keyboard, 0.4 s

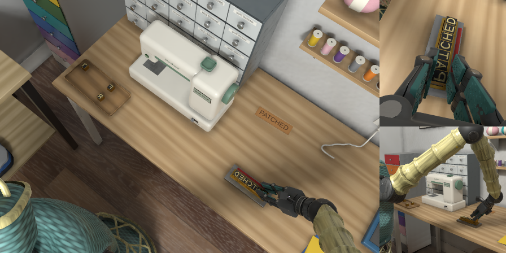R 344 1215 240, -54 73 42, 62 0 79, 23. Camera 1286, 5 93 37, 100 -6 0

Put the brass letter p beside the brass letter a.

> f9 x9
